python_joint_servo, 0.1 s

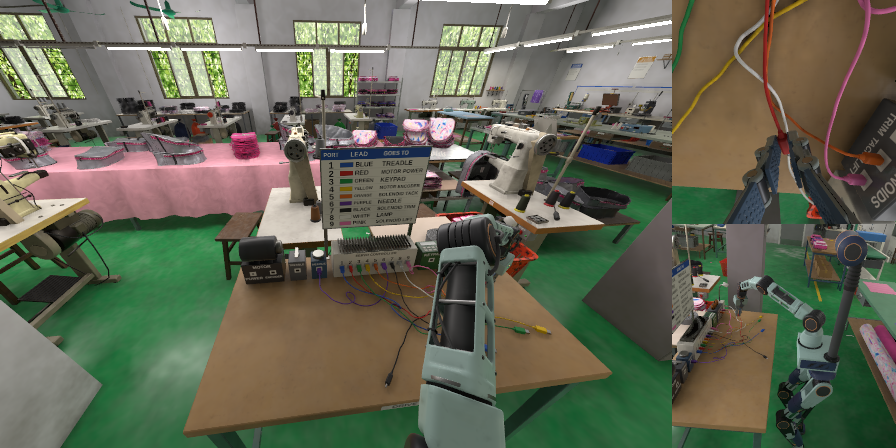R joints 25 67 -36 59 37 44 0, 567 -516 68, 18 -29 -94, 86 51 1, 13. Torso joints 364. Base. Head -6 32. Camera 9 126 722, 84 -9 -53, -10 -99 0
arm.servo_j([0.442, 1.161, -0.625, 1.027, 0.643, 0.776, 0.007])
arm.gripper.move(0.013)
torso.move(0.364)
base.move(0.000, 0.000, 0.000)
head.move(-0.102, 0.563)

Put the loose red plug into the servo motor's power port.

arm.servo_j([0.415, 1.111, -0.625, 1.098, 0.639, 0.759, -0.012])
arm.gripper.move(0.000)
head.move(-0.101, 0.561)
